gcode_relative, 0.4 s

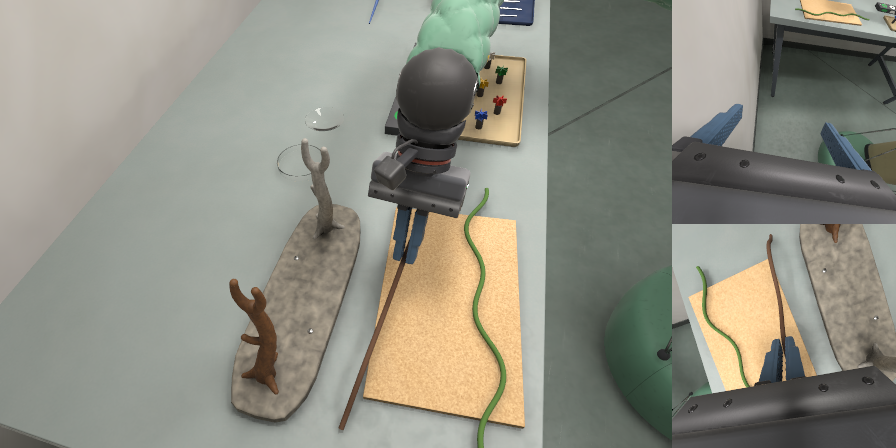R 525 -776 89, 40 0 -91, 0 -100 1, 6. L 740 7 174, -4 -75 -67, -100 7 -2, 110. Camera 890 -689 582, -58 -29 -76, -38 92 -7

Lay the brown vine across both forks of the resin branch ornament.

T1 G91 G1 X14.4 Y-37.8 Z84.9 A-0.7 B0.1 C2.6 S0.0
